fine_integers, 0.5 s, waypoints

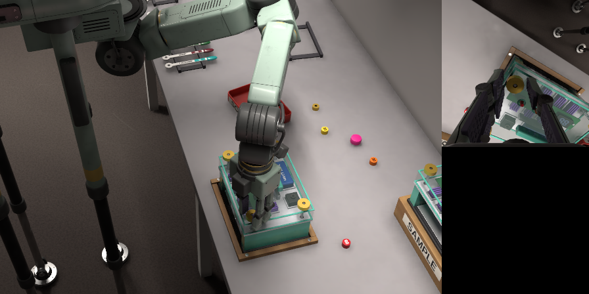R 391 -461 126, 0 0 -100, -49 87 0, 33. Base. Camera 110 -1181 1135, 20 66 -73, 96 -28 0
39113,-46067,12584,-8034,30369,-16,3327,0,0,0

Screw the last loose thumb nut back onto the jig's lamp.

39133,-46049,12560,-11111,29370,-5,1732,4,0,-1
